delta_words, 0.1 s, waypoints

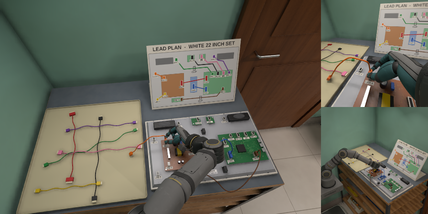R 27 690 342, -70 72 -1, -1 0 100, 2, tips 13 30 104, 13 50 106, 5 38 53. Base. Camera 1601, 0 81 59, 100 0 0

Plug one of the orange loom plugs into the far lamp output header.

R down 7 tipaway 1 ccw 1 tipleft 1 close 1t501513496i502487496m500500500 B500500500
